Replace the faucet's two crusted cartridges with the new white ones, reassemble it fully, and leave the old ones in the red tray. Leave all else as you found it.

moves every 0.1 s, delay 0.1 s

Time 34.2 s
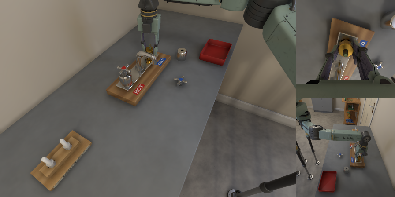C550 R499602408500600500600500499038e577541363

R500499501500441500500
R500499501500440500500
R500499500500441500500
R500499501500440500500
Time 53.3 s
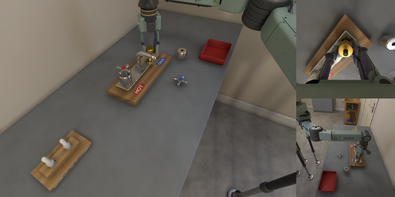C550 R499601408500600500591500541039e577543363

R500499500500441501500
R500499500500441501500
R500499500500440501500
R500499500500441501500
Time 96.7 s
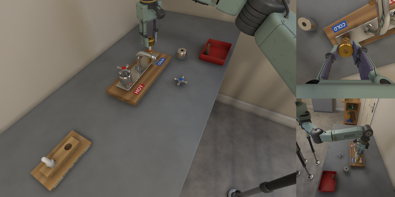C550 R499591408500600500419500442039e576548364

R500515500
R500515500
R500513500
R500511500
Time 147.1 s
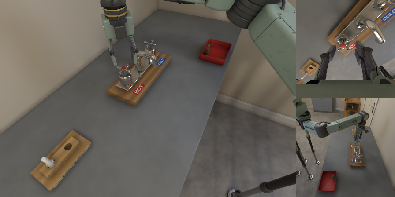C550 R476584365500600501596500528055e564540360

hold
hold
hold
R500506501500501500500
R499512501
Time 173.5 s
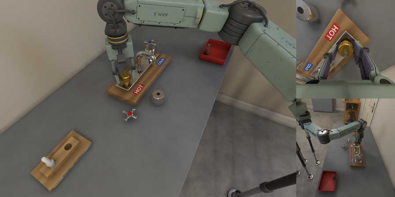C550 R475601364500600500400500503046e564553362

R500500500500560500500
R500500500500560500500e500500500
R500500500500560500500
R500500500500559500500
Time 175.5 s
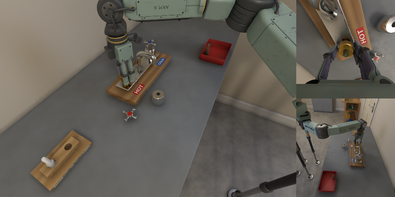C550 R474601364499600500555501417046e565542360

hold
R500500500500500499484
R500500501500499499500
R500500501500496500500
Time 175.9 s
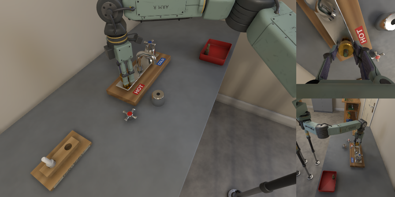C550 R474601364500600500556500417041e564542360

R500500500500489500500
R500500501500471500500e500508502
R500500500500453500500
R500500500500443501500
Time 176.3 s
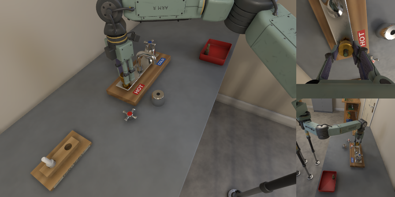C550 R474601364500600500583500444039e564544361

R500500500500441500500
R500500500500440500500
R500500501500441500500
R500500501500441500500
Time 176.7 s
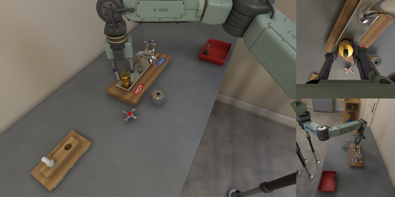C550 R474601364500600500597500526038e564547361

R500500500500441500500
R500500500500441500500
R500500500499441500500
R500500500499440500500
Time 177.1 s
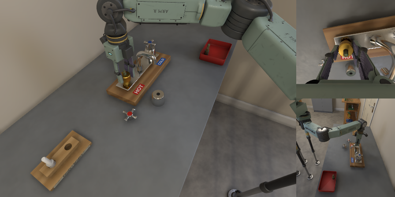C550 R475601364500600500544500590038e564549362

R500500500500441500500
R500500500500441500500
R500499500499441500500
R500499500499441500500
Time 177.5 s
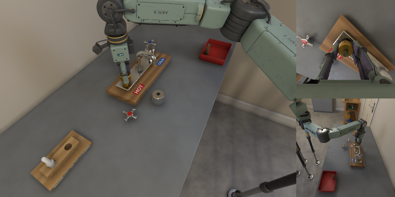C550 R475601364500600500461500592038e564551362

R500499500499440500500
R500499500499440500500
R500499500499440500500
R500499500499441500500
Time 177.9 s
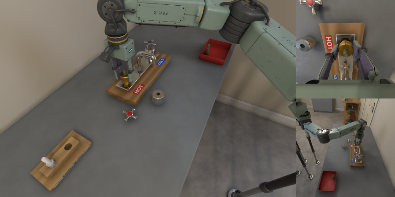C550 R475601364500600500405500530038e564552362

R500499500500442500500
R500499500500442500500
R500499500500440500500
R500499500500440500500
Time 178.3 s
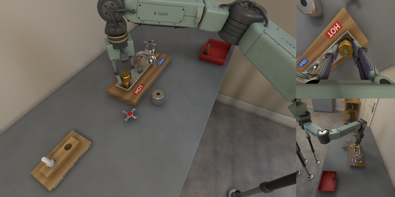C550 R475601364500600500414500448038e564554362

R500499500500445500500
R500499500500464500500
hold
hold
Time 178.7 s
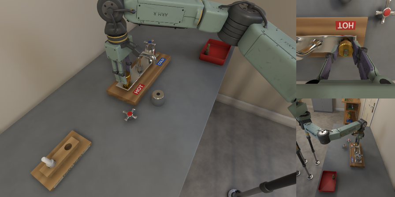C550 R475601364500600500452500412038e564554362

hold
R500499500500501500510
R500499500500506500507e498502500
R500499500500525500500
R500501500500546500500
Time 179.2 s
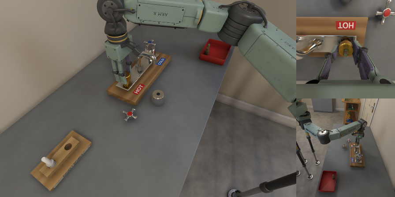C550 R475601364500600500446500416046e564555362

R500501500500557500500
R501501500500560499500
R501501500500559500500
R500500500500560500500e499499500
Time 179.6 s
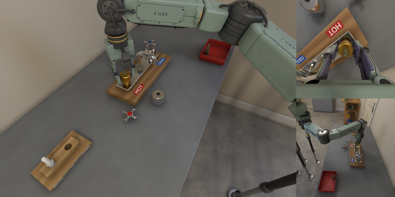C550 R475601364500600500402500482046e564553362

R500500500500559500500
R499500499500560500500
R500500499500560500500
R500500500500560500500
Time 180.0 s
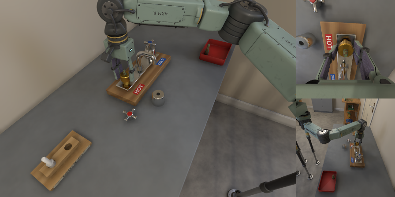C550 R474601364500600500423500563046e564552362

R500500500500559500500
R500500500500560500500
R500500500500559500500e500499500
R500500500500559500500
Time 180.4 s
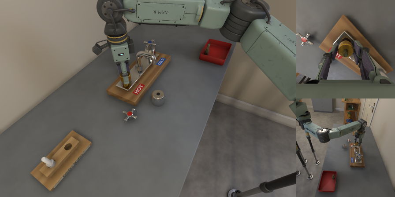C550 R475601364500600500497500600046e564550362

R499500500500560500500
R499500500500560500500
R500500500500560500500
R500500500500559500500
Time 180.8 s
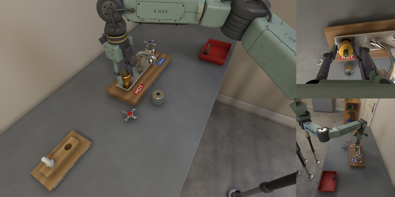C550 R474601364500600500574500567046e564548362

R500500501500559500500
R500500501500560499500
R500500500500560499500e500497499
R500500500500559500500
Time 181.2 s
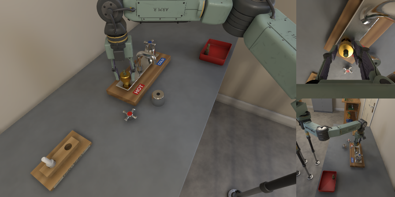C550 R474601364500600500599500487046e564546361

R500500500501560500500
R500499501500555500500
R500499500500536500500
R501500500500514500500
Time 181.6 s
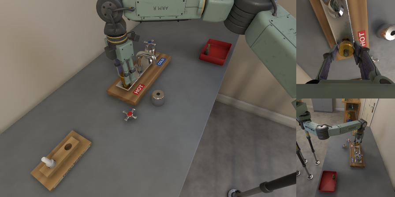C550 R474601364500600500560500420046e564543361

hold
hold
R499500501500499500484
R499500501500498500500
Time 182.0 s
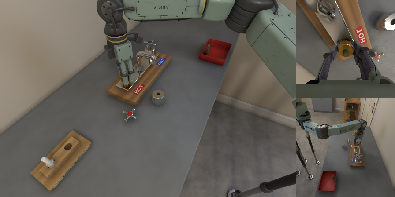C550 R474601364500600500555500417046e565543361

R500500500500496500500
R500500501500490500500
R500500501500471500500
R500500501500453500500
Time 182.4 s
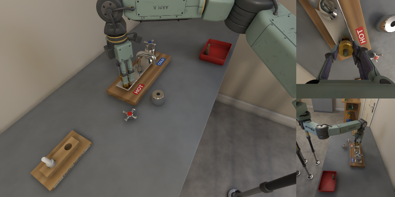C550 R474601364500600500565500424039e564544361

R500500501500443500500
R500500501500440500500
R499500501500441500500
R499500501500441501500
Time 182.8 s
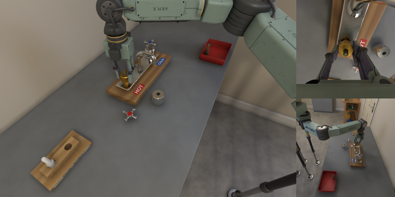C550 R474601364500600500600500494038e564546361

R499500501500441501500
R499500501500439501500
R499500501500440501500
R499500501500441501500
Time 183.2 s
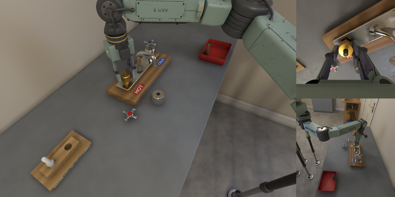C550 R475601364500600500570500572038e564548362

R499499501499440500500
R499499501499441500500
R499499501499440501500
R499499501499440501500
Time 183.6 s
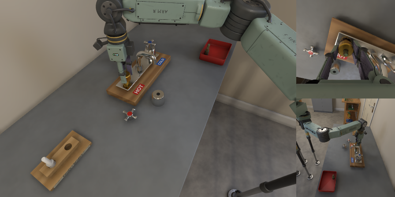C550 R475601364501600500492500600038e564550362

R499499500499440501500
R499499500499441501500e499508501
R499499500499440500500
R499499500499440500500
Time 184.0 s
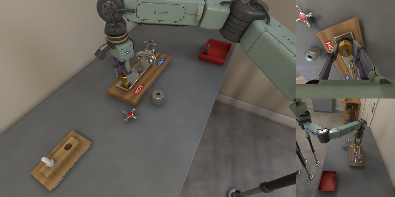C550 R475601364500600501420500560038e564553362

R499499500499440500500
R499499500499440500500
R500499500499440500500
R500499500500440500500
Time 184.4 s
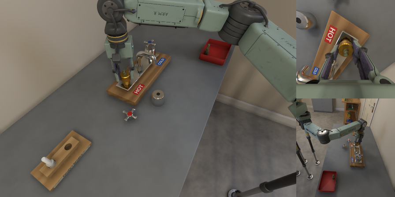C550 R475601364500600500403500478038e564554362

R500499500500442500500
R500499500500444500500
R500499500500465500500
hold
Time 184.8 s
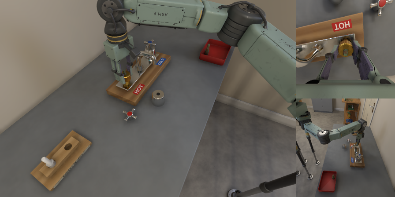C550 R474601364500600500448500415038e563555362

R500499500500498500500
hold
R500499500500500500510
R500499500500501500507
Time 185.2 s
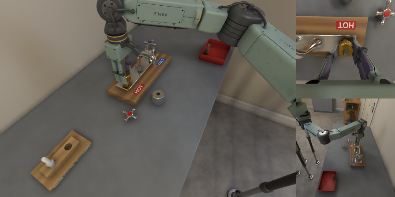C550 R474601364500600500452500412039e563555362

R500499500500506500500
R500500500500525500500
R500501500500546500500
R501501500500558499500e499501500
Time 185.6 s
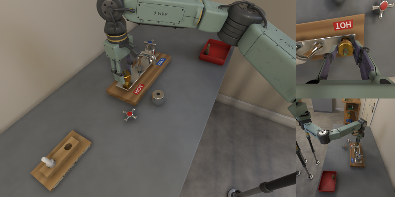C550 R474601364500600500425500434046e564554362

R501501500500559499500
R500501500500560500500
R500501499500559500500
R500500499500559500500
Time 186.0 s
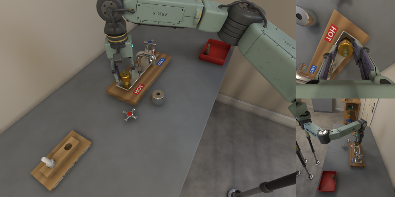C550 R475601364500600500401500513046e563554362

R500500500500560500500
R500499500500560500500
R500499500500559500500
R499500500500560500500
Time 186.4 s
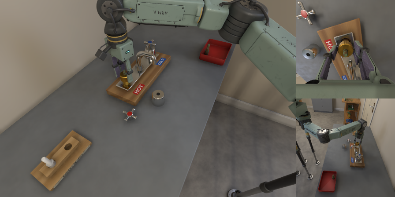C550 R474601364500600500446500584046e564551362

R500501500500560500500
R500500500500560500500e500498500
R500499500501560500500
R499500500500559500500
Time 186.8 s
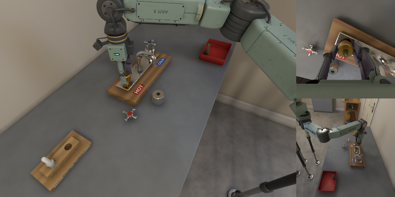C550 R474601364500600500529500596046e564550362

R499500500500560500500
R500500501500559500500
R500500500500560500500
R500500500500559500500
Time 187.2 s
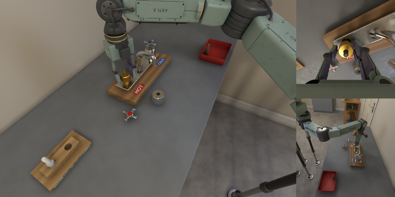C550 R474601364500600500592500540046e564547361

R500500500500559500500e500496499
R500500500500560500500
R500500500500560500500
R500499501500561500500
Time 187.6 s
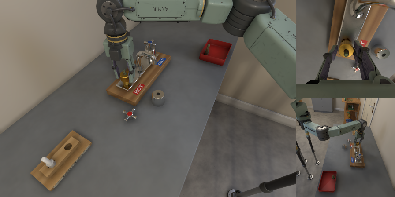C550 R474601364500600500590500456046e564545361

R501500501500555500500
R501500500500535500500
R500500500
R499500500500502500500
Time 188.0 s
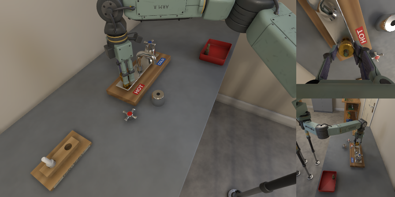C550 R474601364500600500555500417046e565543360

R500500500
R500500500500500500484
R500500500500499500500
R500500500500498500500
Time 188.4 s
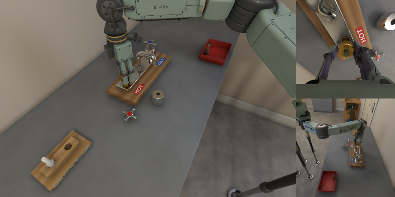C550 R474601364500600500555500417040e564543360

R500500500500496500500
R499500501500490500500
R499500501500471500500
R499500501500453500500e499510502
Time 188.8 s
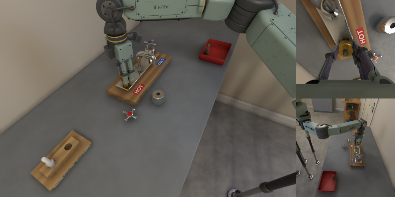C550 R474601364500600500571500429039e564543360

R499500501500443500500
R499500501500441500500
R499500501500441500500
R499500501500440500500
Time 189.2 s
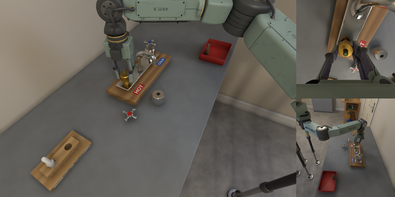C550 R475601364500600500600500504039e564547361

R499499501499440500500
R499499501499440500500
R499499500500440501500
R499499500500440501500
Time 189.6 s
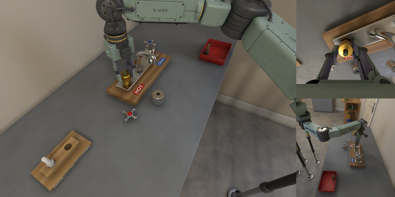C550 R475601364501600500562500578039e564549362

R499499500500440501500
R499499500500440501500
R499499500499440501500
R499499500499439501500
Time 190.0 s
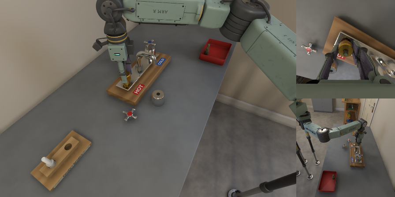C550 R475601364501600500482500598039e564551362

R499499500499440501500
R499499500499440500500
R499499500499441500500
R500499500499440500500
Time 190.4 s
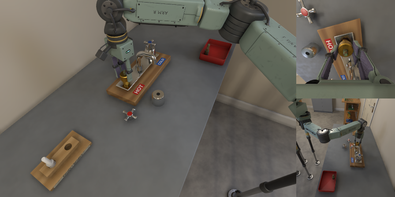C550 R475601364500600501414500551039e564552362

R500499500499439500500
R500499500499441500500
R500499500499442500500
R500499500500442500500
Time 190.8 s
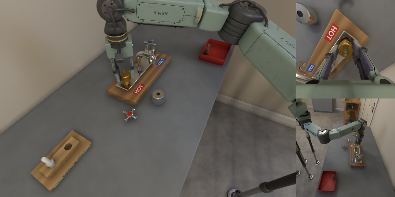C550 R474601364500600500405500468039e564553362

R500499500500441500500
R500499500500445500500
R500499500500465500500
R500498500500486500500
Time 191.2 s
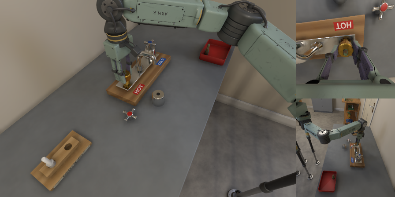C550 R474600364500600500450500413039e563554362

hold
hold
hold
R500492500
R500483500
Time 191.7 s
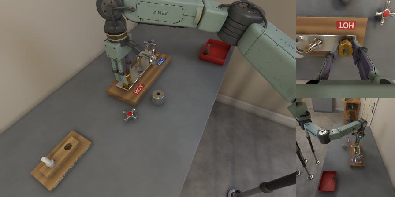C550 R475600364500600500452500412039e563553362

R500472500e498478496
R499467498e497474495
R493473488e492480494
R487486476
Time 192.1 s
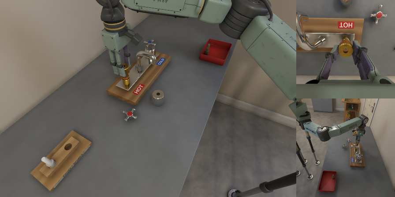C550 R474588364500600500452500412039e562545360

R482502467
R480512464
R479521462
R481526466
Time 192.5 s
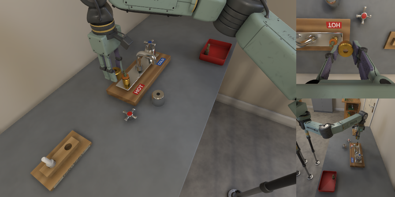C550 R466590350500600500452500412039e554546357

R484533470
R487537476
R491537484
R495534492
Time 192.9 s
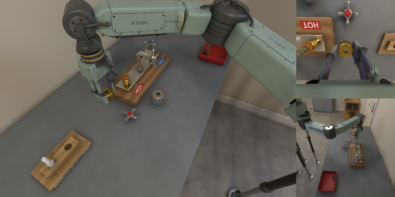C550 R460604338500600500452500412039e548553356

R499527497
R500521499
R500514500
R500507500
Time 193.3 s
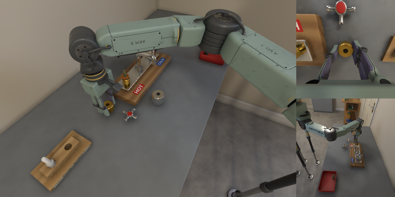C550 R459615337500600500452500412039e547558356

hold
hold
R500501500500500500515
hold
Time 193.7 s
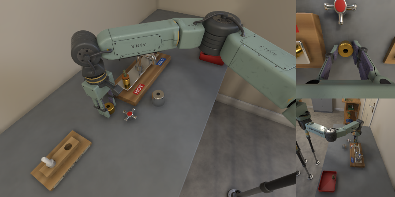C550 R459616337500600500452500412039e547558356

hold
hold
hold
hold
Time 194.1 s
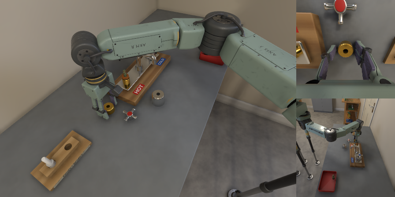C550 R459616337500600500452500412054e547558356

R500498500
R500494500
R500488500
R500482500
R501476502
